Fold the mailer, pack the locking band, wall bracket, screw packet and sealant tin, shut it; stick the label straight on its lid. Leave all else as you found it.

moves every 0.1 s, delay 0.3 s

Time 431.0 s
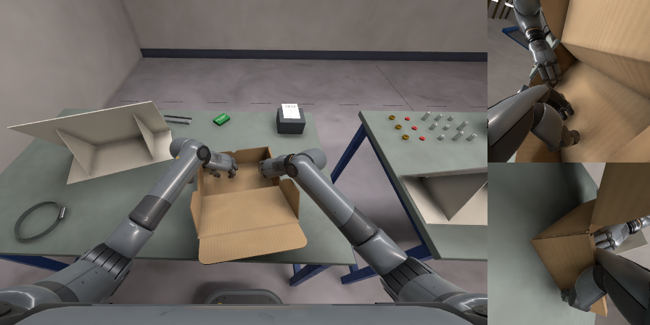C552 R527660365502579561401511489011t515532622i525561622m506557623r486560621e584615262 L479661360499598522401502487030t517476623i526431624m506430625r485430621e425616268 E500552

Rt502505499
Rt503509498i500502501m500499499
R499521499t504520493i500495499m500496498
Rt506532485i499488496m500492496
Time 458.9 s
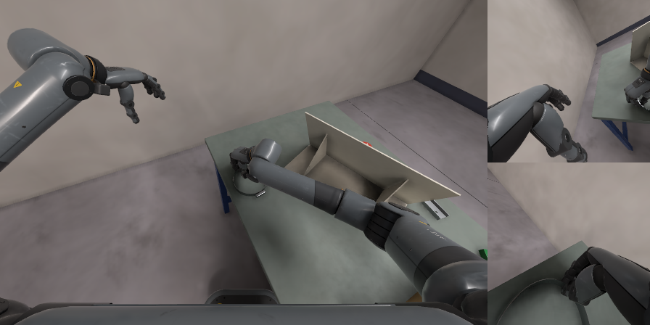C552 R495660366495600505432493573000t517539623i524553624m506554624r487548620e578602285 L432583363505599514458515410085t516504623i528403625m506403625r483402621e378569261 E500552

R500474500t503519492i499489495r500499500
R500491499t503523490i499488494
R500499500t504525489i499487494m500493497r500500499
Rt504526488i499486493m500492496
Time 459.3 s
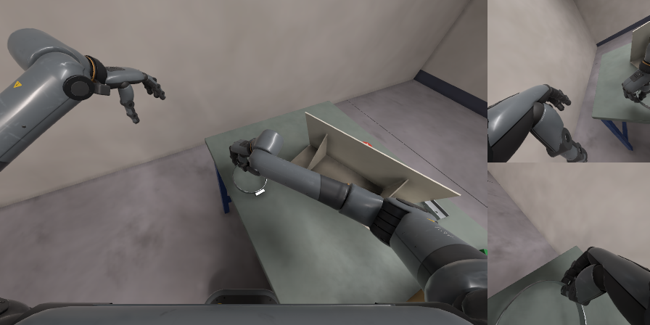C552 R495647366495600506432492573000t517538623i524552624m506553624r487548621e581599287 L432583363505599514458515410085t516504623i528403625m506403625r483402621e378569261 E500552

R502496500500499500500r500499499
R510478499499497499500r500498499
R520459498499496499500
R524451497499495499500e528474505
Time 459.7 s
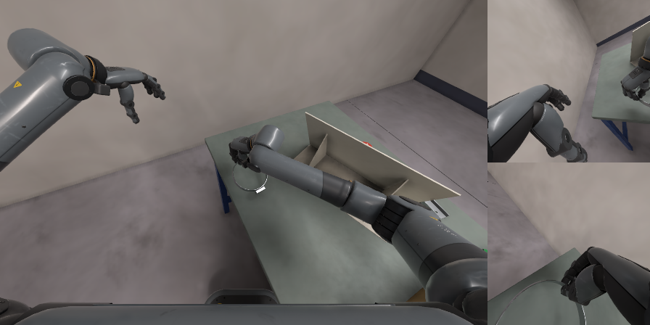C552 R495646366495600505432493573000t517539623i524552624m506553624r487548620e582598287 L432583363505599514458515410085t516504623i528403625m506403625r483402621e378569261 E500552

R525451496499494499500e527472504
R525451495499494499500e525473501
R526451494499494499500
R527452492498493499500
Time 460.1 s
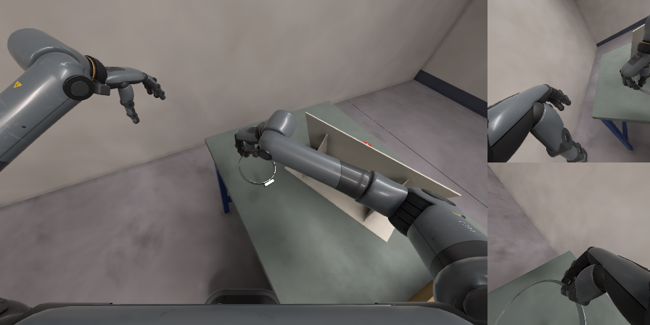C552 R503629365496600505427494568000t517539623i524553624m506553624r487547620e592588289 L432582363505599514458515410085t516504623i528403625m506403625r483402621e378569261 E500552

R528453490498493498500
R530454487499492498500
R531456485498491498500
R534459482498490498500
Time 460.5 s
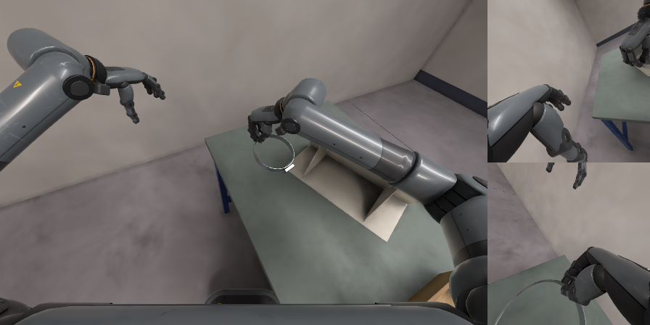C552 R515608362497600503421495561000t517539623i524553624m506553624r487547620e602577287 L432583363505599514458515410085t516504623i528403625m506403625r483402621e378569261 E500552

R536463480498488498500
R541471478498487498500
R545478479498486498500
R550485486497485497500
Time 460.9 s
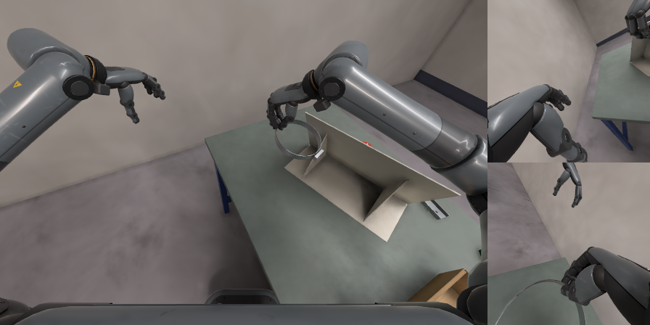C552 R529590355499600502413498550000t517539623i524553624m506553624r487547620e612567281 L432583363505599514458515410085t516504623i528403625m506403625r483402621e378569261 E500552

R550491493497486497500
R531496498498491499500
R511498500
hold
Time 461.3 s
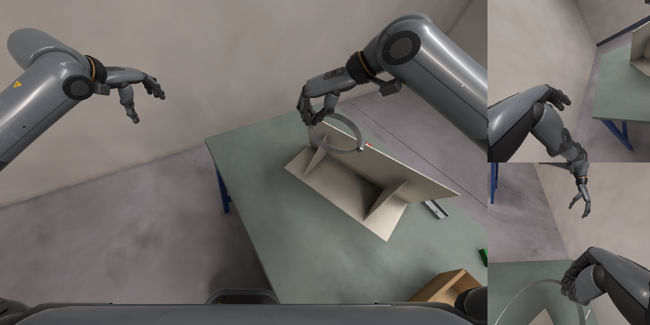C552 R549581348502600500405502531000t517539623i524553624m506553624r487547620e618561273 L432582364505599514458515410085t516504623i528403625m506403625r483402621e378569262 E500552

hold
hold
B501500496
B504500487
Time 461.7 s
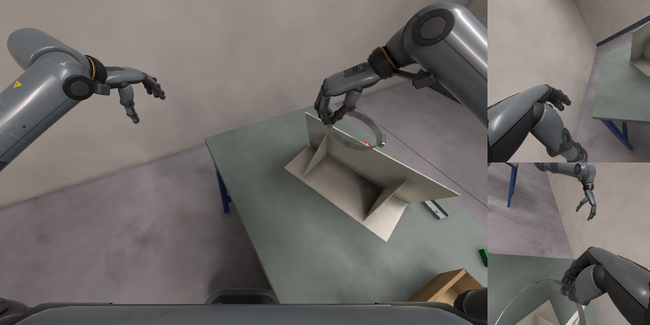C552 R554581347503600499403503525000t517539623i524553624m506553624r487547620e619561272 L432583363505599514458515410085t516504623i528403625m506403625r483402621e378569261 E500552

B507500476
R502501501 B509500467
Rt503525489m500493497r500498499 L502501502 B511500460
B513499452
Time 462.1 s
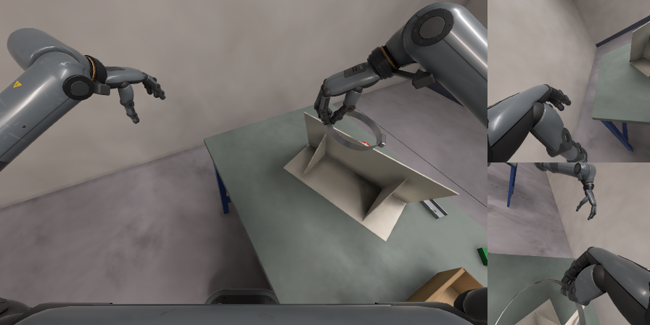C552 R554581348503600499403503525000t517539623i524553624m506553624r487547620e620561272 L432582364505599514458515410085t516504623i528403625m506403625r483402621e378569264 E500552

L502499500 B515499444
R501500499 B517499438
B519499433
B521499429
